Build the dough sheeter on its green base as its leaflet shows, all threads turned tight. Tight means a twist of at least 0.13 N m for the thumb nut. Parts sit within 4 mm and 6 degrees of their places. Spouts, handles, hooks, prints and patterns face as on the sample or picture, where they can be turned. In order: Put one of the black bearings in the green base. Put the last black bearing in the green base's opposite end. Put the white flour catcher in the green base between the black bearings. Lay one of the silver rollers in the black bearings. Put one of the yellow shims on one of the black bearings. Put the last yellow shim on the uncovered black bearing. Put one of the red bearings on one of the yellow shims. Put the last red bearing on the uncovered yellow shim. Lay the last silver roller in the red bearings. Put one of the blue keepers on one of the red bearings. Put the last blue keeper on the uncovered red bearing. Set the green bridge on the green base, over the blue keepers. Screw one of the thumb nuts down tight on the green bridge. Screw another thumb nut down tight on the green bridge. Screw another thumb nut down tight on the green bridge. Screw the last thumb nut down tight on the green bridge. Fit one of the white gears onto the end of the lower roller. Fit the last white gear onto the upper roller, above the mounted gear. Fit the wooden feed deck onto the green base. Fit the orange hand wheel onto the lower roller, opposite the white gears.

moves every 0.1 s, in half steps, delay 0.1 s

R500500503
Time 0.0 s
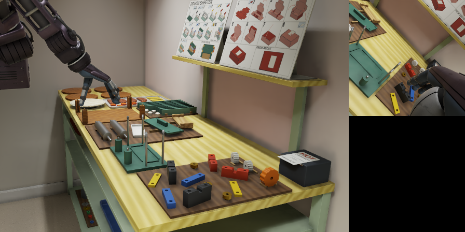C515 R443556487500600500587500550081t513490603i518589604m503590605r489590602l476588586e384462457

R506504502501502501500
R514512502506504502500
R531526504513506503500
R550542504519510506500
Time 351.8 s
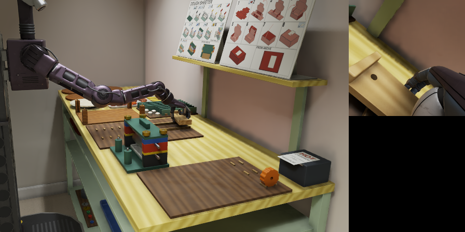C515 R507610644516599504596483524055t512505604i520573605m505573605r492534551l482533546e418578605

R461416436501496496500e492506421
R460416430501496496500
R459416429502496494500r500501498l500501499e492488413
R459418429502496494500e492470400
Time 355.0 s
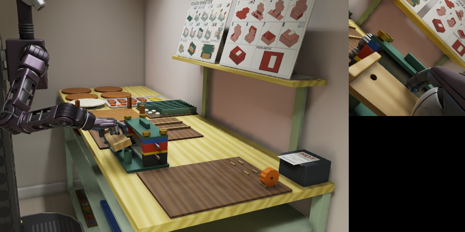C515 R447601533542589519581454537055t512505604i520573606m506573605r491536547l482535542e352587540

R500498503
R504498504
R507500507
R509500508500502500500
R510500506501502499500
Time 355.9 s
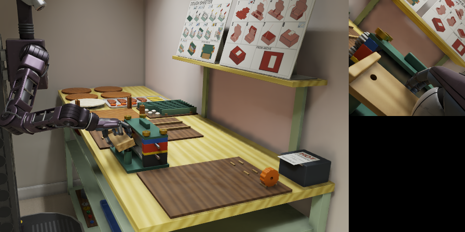C515 R451602534543588519581453536055t512505604i520573606m505573605r491536547l482535542e354588541

R507504507
R506506505500502500500
R504508504497502503500
R502508504498500506500
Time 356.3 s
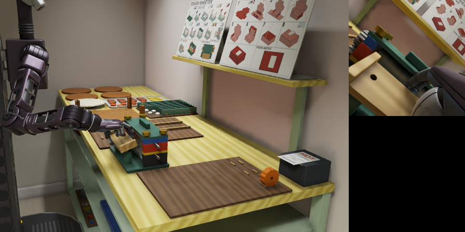C515 R452603535543588519581453535055t512505604i520573606m505573605r491536547l482535542e356589541

R500506503496500510500
R500504503496500510500
R500504503495500509500
R500502503496500507500
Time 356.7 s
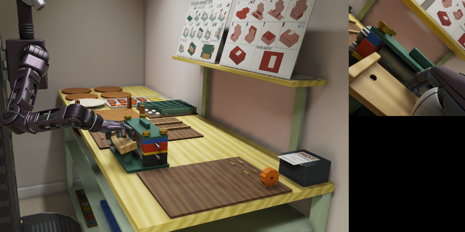C515 R452605535538591517584459536055t512505604i520573606m506573605r491536547l482535542e356587540

R500500503
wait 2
R500500503t501511500i499494500m500493499
Rt500501500i500499500m500499500
Rt500498500i500502500m500502500
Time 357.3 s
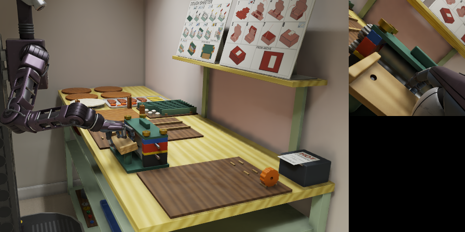C515 R453605535535592516585461536055t512505604i520573606m506573605r491536547l482535542e357586539

Rt500496500i500504500m500504500
Rt500493500i500507500m500507500r500500501l500500501
Ri500507500m500507500r500499504l500499503
Rt500497500i500503500m500506499r501497504l501498505
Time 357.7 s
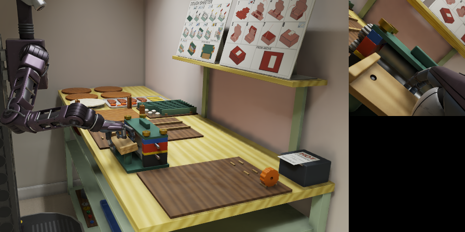C515 R452605535536592516585461536064t512500604i520578606m506577606r491536547l481535543e357586539

Rm500505499r500498505l501499503
R500496503501500496500t501501500r500500503
R497492500505500488500m499505499r500500503l500500501
R487480497506500484500
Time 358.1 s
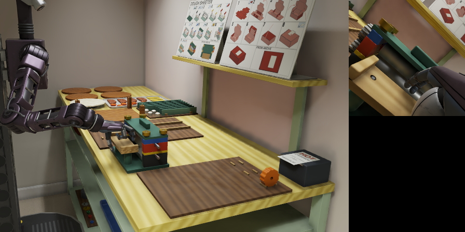C515 R452605535537592517584460536070t512497604i520581606m506580605r492534552l482533547e356586539

R471464490506500484500r500500502l500500501
R472450499508500491500m500501500r500500502l500500501
R496436526508502499500m500497500l500500501
R524426551509504508500l500500501
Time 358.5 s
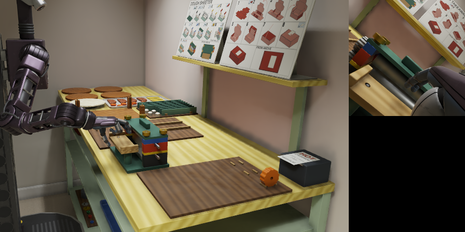C515 R448598534545586521580450534072t513498604i520581606m505584605r492534555l482533548e352588541

R541428568509504511500l500500501
R549432575511504512500e544458472
R552436578511504512500l501500501e552454474
R552446580512504511500e560454481
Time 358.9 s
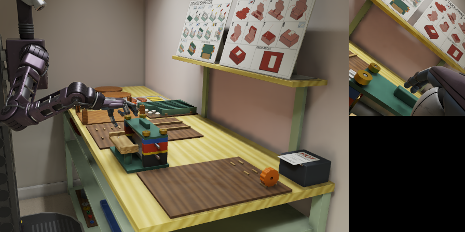C515 R455583547540588526584453528070t513498604i520581606m505581605r492534556l482533549e358581536

R555462586513504512500
R558478588514504515500
R561488591514504515500
R560498593515506513500
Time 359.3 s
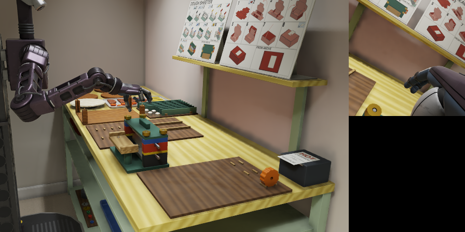C515 R466575564532589533589460522070t513498604i520581606m505581605r492534556l482533550e372571533

R558504591513506512500
R555512586513504512500
R550524573512504511500e564472524
R545536567512506511500e557538547
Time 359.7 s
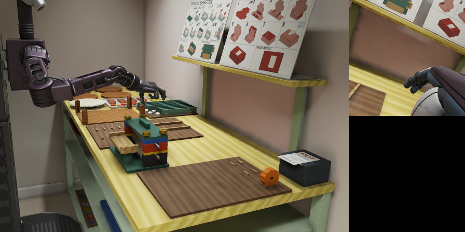C515 R478576584524588540593467515070t513498604i520581606m505581605r492534556l482533550e387557533

R546550572512504511500
R546562575510504509500
R546566575510504509500
R543564570509504511500
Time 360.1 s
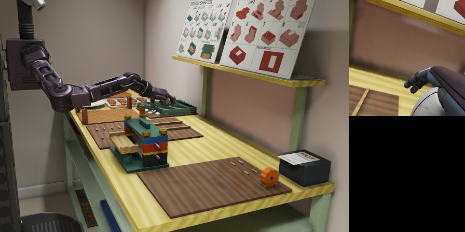C515 R488586598519586547596474509070t513498604i520581606m505581605r492534556l482533550e399568546

R532550555506502508500
R519532536504502504500
R507514517
R500502506
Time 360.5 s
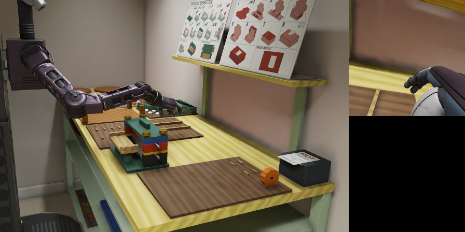C515 R495597609514585551598480507070t513498604i520581606m505581605r492534556l482533550e405576558

hold
hold
hold
hold
R496500499
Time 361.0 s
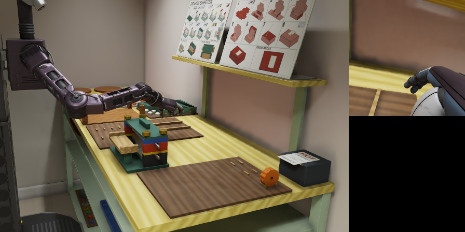C515 R496597610515585551598479506070t513498604i520581606m505581605r492534556l482533550e406576559

hold
R497498500
hold
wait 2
B500498500
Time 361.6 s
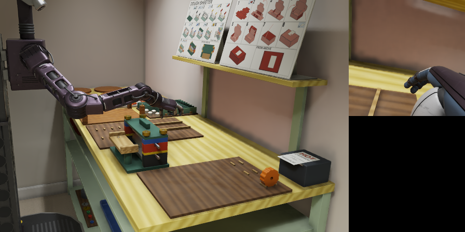C515 R496597610515585551598479506070t513498604i520581606m505581605r492534556l482533550e405576559

B499494501
B498489503
B497484504
B496480505
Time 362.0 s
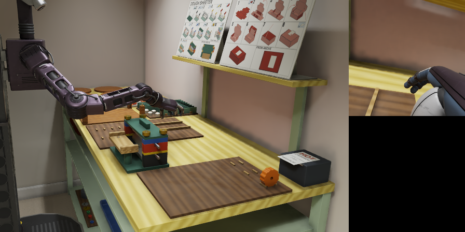C515 R496597608514585551598479507070t513498604i520581606m505581605r492534556l482533550e406576557

B496476506
B495472508
B495467509
B494463509
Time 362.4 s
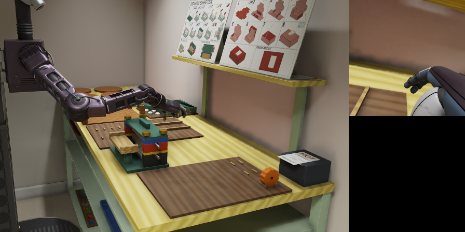C515 R500597600513585551597479509070t513498604i520581606m505581605r492534556l482533550e410576549

B493459510
B492457511
B492453512
B492450512
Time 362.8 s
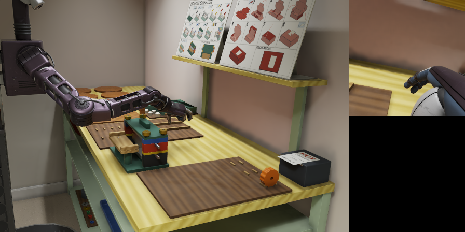C515 R505597588512585552597479512070t513498604i520581606m505581605r492534556l482533550e417576535

B491447513
B491445514
B490441515
B490439516
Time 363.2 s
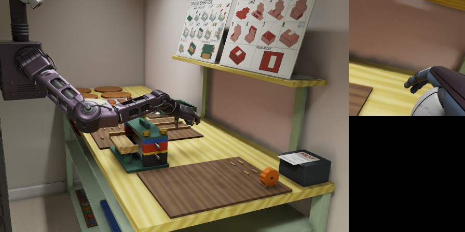C515 R513597573510585552597479515070t513498604i520581606m505581605r492534556l482533550e427576517

B490438516
B490436516
B489436516
B489435517
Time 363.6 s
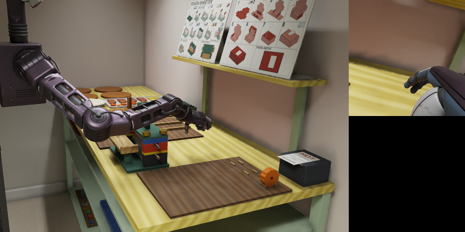C515 R523597556507585553596479520070t513498604i520581606m505581605r492534556l482533550e439576496

B489434517
B489434517
B490435516
B490435516
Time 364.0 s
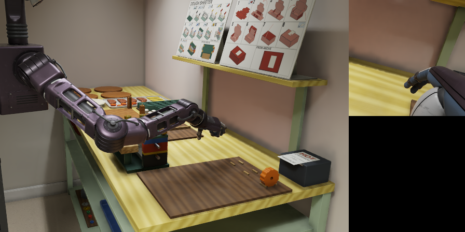C515 R534597539505585553595479525070t513498604i520581606m505581605r492534556l482533550e453576475

B490436516
B489437516
B489438516
B490441515
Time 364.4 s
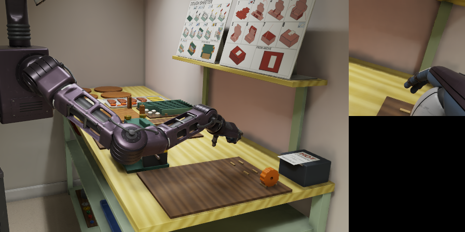C515 R545597523502585553593479529070t513498604i520581606m505581605r492534556l482533550e468576455

B491442515
B491445514
B491448513
B492451512
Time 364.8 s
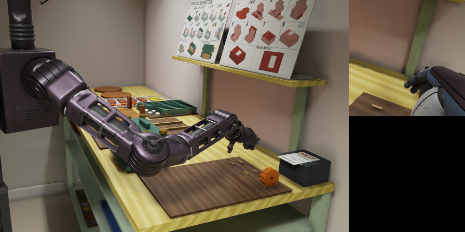C515 R556597509500585553592479533070t513498604i520581606m505581605r492534556l482533550e482576437

B493454512
B493458511
B493462510
B494465508
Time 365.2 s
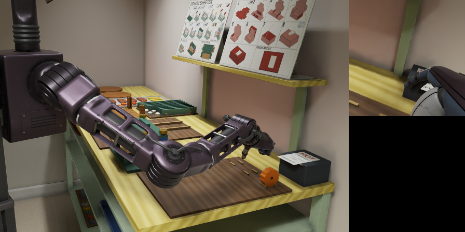C515 R565597498498585553591479536070t513498604i520581606m505581605r492534556l482533550e494576423

B495469508
B495474507
B496478506
B497482504
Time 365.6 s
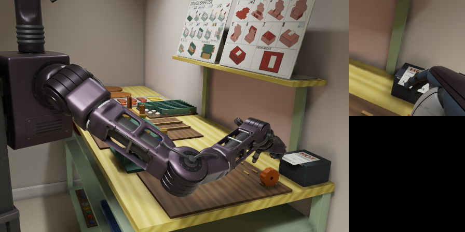C515 R571597492497585553590479539070t513498604i520581606m505581605r492534556l482533550e503576414

B498487503
B498492502
hold
hold
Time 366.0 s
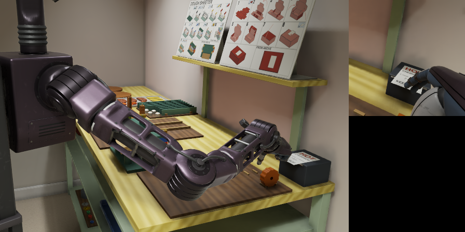C515 R574597489496585553590479539070t513498604i520581606m505581605r492534556l482533550e507576410

hold
hold
hold
hold
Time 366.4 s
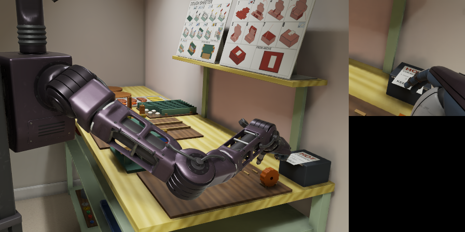C515 R574597489496585553590479539070t513498604i520581606m505581605r492534556l482533550e507576410

hold
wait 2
R497500500e497496500
Re496490502
Re496484502
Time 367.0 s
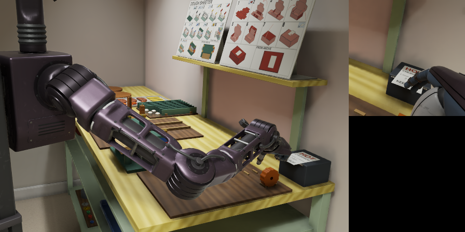C515 R574597489496585553590479539070t513498604i520581606m505581605r492534556l482533550e506576410

Re495480503
Re493478505
Re493476505
Re493476505
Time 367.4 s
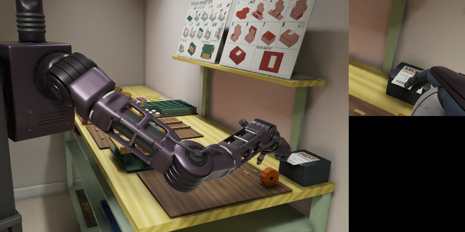C515 R574597489496585553590479539070t513498604i520581606m505581605r492534556l482533550e505572411

Re495478506
Re495480506
R497498500
Re499492501
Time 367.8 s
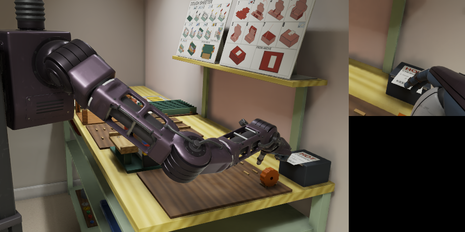C515 R574597489496585553590479539070t513498604i520581606m505581605r492534556l482533550e504567412

hold
hold
hold
hold
R501502496
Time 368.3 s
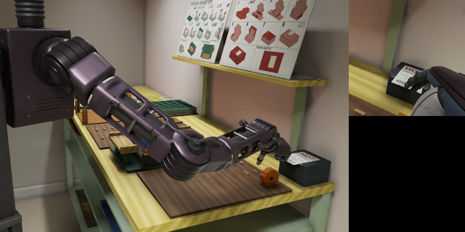C515 R574597489496585553590479539070t513498604i520581606m505581605r492534556l482533550e504566412

R504508493
R502506494500502500500
hold
R497498500
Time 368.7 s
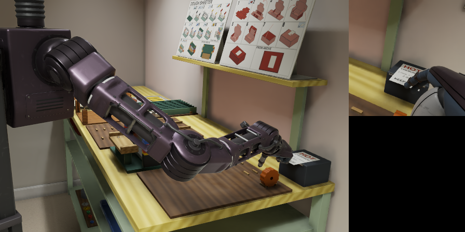C515 R575599488497585553590479539070t513498604i520581606m505581605r492534556l482533550e504566412

hold
R497500500
R497510500
R497520500500498500500
R497532500
R497538500500498497500
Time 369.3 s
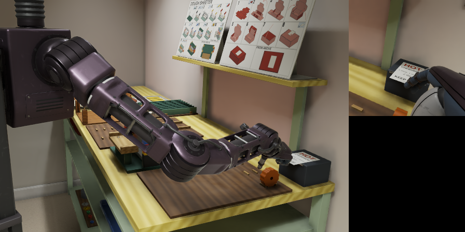C515 R574601488496585553590480539070t513498604i520581606m505581605r492534556l482533550e503567413

R497540500
R497536500500500500500
R497530500
R499524501
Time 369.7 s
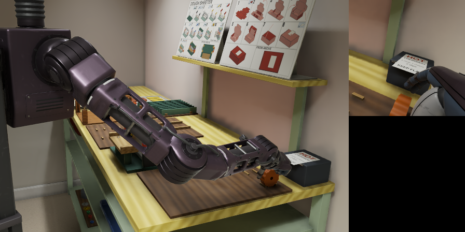C515 R574609487496585553589479540070t513498604i520581606m505581605r492534556l482533550e502570415

hold
R497502500
R497498500
hold
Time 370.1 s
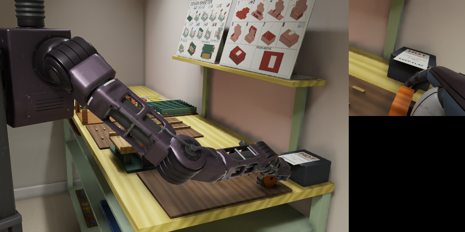C515 R575613487496585553589479540070t513498604i520581606m505581605r492534556l482533550e501571417

Rt500506500i500496499m501494500
hold
Rt500506501i500496500m500494501
Rt500506500i500494500m500495500
Ri500494500m500495500
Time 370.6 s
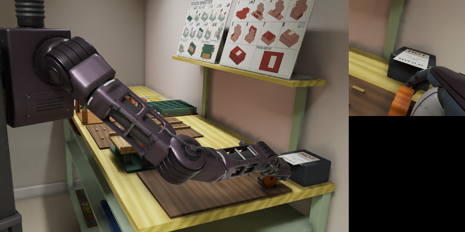C515 R575613487496585553589479540060t513504604i520577605m505575605r492534556l482533550e501571417

Ri500495500m500495500
Rt500503500i500498500m500499500
Rt500512499i499494500m500495499r500500498l500500499
Rt501521498i499490500m500491499l500500498
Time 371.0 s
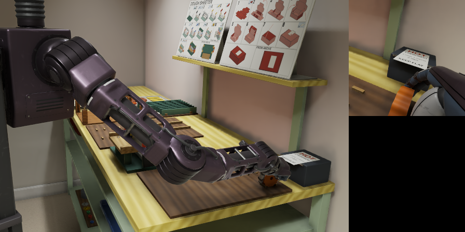C515 R575613487496585553589479540054t513506604i520573605m505572605r492534556l482533550e501571417

Rt501524497i499488500m500489498r500500497
R497496500t502524496i499486499m500487498l500500498
R497486500r500500498l501500498
R495472503t502524496r500500498
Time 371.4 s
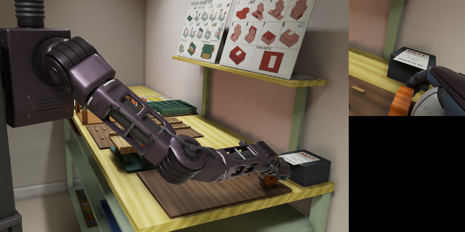C515 R575612487496585553589479540051t513508604i520572605m506571605r492534553l482533548e501571417

R477464514499498499500r500500498l500500498
R456462528
R436474542500496500500r500500498l500500498
R424488553500494500500
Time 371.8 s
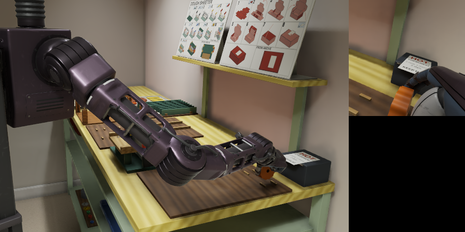C515 R570606490496585552589479541051t513508604i520571605m506571605r492534551l482533545e501570413

R418498556499494499500r500500498l500501498
R424500553499494499500
R442498539
R462498525r500501499l500501499
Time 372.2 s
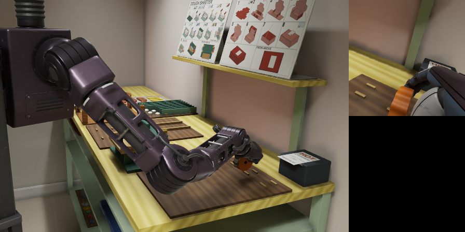C515 R555605501495586552587479544051t513508604i520571605m506571605r492534549l482534543e496576414

R482500511500498500500
R493498505
hold
Rr499501499
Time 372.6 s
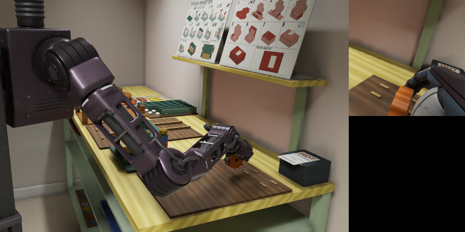C515 R550605504494586551587479545051t513508604i520571605m506571605r492534548l482535542e494578415

B499501500
B494505500
B485513500
B475522500
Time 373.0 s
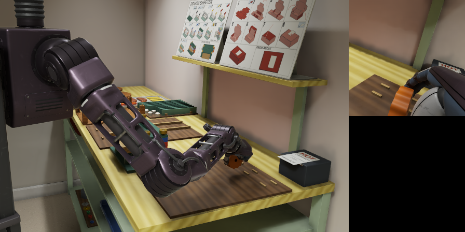C515 R549606504494586551587479545051t513508604i520571605m506571605r491535547l482535542e493578415

B466531500
B459537500
B455540500
B453540501
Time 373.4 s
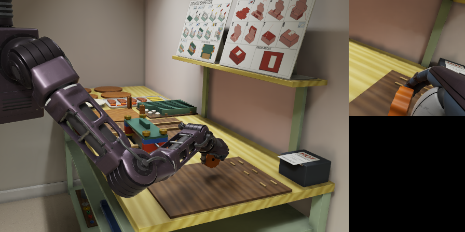C515 R527605503494586551587479545051t513508604i520571605m506571605r491535547l482535542e475578414

B455539501
B460535500
B467529500
B475521500
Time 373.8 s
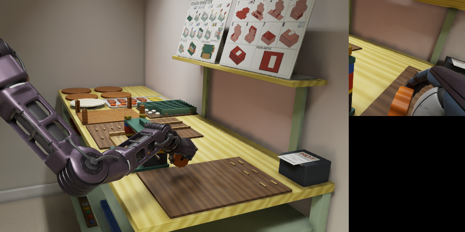C515 R502604502494585552586478545051t513508604i520571605m506571605r491535547l482535542e450578413

B487512500
hold
hold
hold
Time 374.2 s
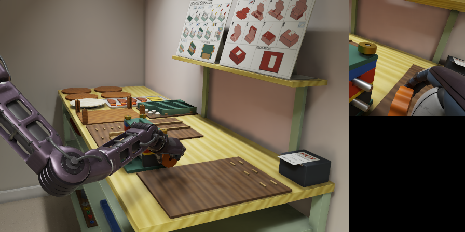C515 R496605502494585552587479545051t513508604i520571605m506571605r491535547l482535542e441578413

hold
hold
hold
hold
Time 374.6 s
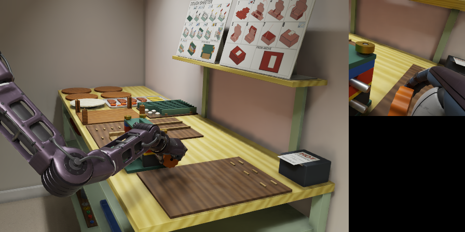C515 R496605502494585552587479545051t513508604i520571605m506571605r491535547l482535542e441578413

hold
R492500503501502499500
R481500507503504497500
R468506512504506496500
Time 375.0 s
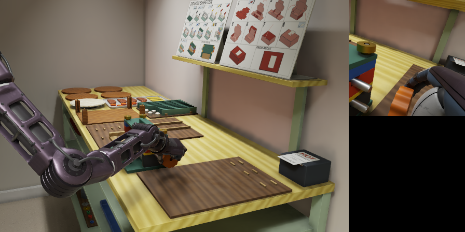C515 R495605502495585552587478545051t513508604i520571605m506571605r491535547l482535542e441578413

R461512514504506496500
R468516512503506497500
R479514508503504497500
R490508505
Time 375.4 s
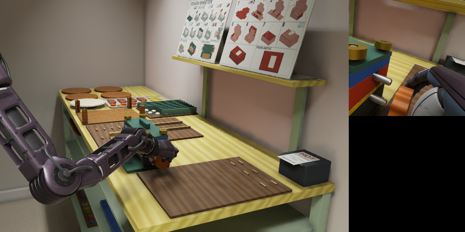C515 R489608505499584554588475540051t513508604i520571605m506571605r491535547l482535542e434584414

R496502502
hold
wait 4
R497498503t503525496m499488498r500501500
hold
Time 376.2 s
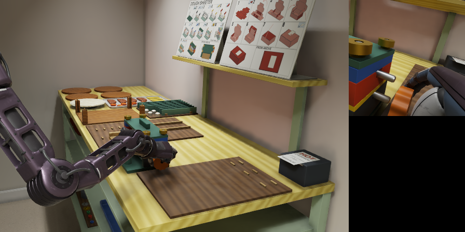C515 R489609505500584555588474540051t513508604i520571605m506571605r491535547l482535542e433585414

R499500501
hold
hold
R497498503501498501500
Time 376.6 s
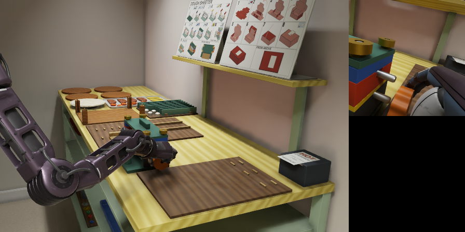C515 R489609505500584555588474540051t514507605i520571605m505570605r491536547l482535542e433585415

R496498504503498503500
R496498507504498501500
R495498509504498501500
R494498510501498501500t500525496
